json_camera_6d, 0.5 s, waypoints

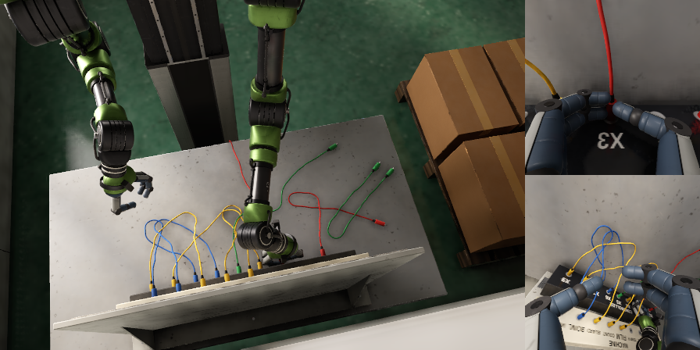R -345 72 1150, 22 51 83, 56 -76 32, 24, tips 0 -21 129, 12 20 131, -12 21 131. L 59 263 1262, 3 50 86, 99 -11 3, 3, tips 0 9 126, 12 -11 129, -12 -13 131. Base. Camera 2153, 0 -38 -93
{"right": {"position": [-0.345, 0.072, 1.150], "rotation": [-0.798, -0.400, 0.451, 0.562, -0.763, 0.318], "gripper": 0.024, "thumb": [0.000, -0.021, 0.129], "index": [0.012, 0.020, 0.131], "middle": [-0.012, 0.021, 0.131]}, "left": {"position": [0.059, 0.263, 1.262], "rotation": [-0.108, -0.856, 0.505, 0.994, -0.109, 0.029], "gripper": 0.003, "thumb": [0.000, 0.009, 0.126], "index": [0.012, -0.011, 0.129], "middle": [-0.012, -0.013, 0.131]}, "base": [0.000, 0.000, 0.000]}

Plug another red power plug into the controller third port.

{"right": {"position": [-0.345, 0.073, 1.150], "rotation": [-0.798, -0.401, 0.450, 0.562, -0.764, 0.317], "gripper": 0.024, "thumb": [0.000, -0.021, 0.129], "index": [0.012, 0.021, 0.131], "middle": [-0.012, 0.021, 0.131]}, "left": {"position": [0.060, 0.271, 1.256], "rotation": [-0.105, -0.852, 0.512, 0.994, -0.105, 0.030], "gripper": 0.000, "thumb": [0.000, -0.005, 0.116], "index": [0.012, 0.002, 0.122], "middle": [-0.012, 0.002, 0.121]}, "base": [0.000, 0.000, 0.000]}
